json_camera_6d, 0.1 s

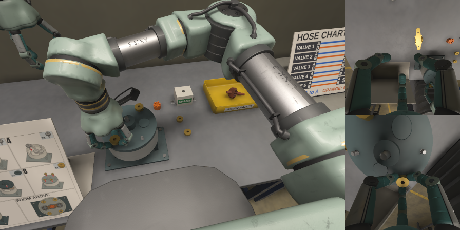R -157 68 460, -1 61 79, 23 77 -59, 21, tips 0 -18 145, 16 10 145, -16 9 146. L -371 -167 484, 0 61 79, 76 -52 40, 59, tips 0 37 147, 33 -19 147, -32 -19 147. Camera 570, 0 -61 -79
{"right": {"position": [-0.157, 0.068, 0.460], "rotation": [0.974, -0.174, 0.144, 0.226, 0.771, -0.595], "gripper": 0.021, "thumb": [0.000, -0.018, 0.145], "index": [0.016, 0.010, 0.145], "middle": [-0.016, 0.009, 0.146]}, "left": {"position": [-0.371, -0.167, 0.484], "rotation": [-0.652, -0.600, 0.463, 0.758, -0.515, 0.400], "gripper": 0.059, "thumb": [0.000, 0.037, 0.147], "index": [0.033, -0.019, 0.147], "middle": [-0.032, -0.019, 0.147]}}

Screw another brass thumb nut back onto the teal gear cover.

{"right": {"position": [-0.156, 0.067, 0.461], "rotation": [0.914, 0.324, -0.245, -0.407, 0.722, -0.559], "gripper": 0.006, "thumb": [0.000, -0.005, 0.139], "index": [-0.001, 0.001, 0.136], "middle": [0.001, 0.000, 0.136]}, "left": {"position": [-0.371, -0.167, 0.484], "rotation": [-0.652, -0.601, 0.462, 0.758, -0.515, 0.401], "gripper": 0.058, "thumb": [0.000, 0.037, 0.147], "index": [0.033, -0.019, 0.147], "middle": [-0.032, -0.019, 0.147]}}
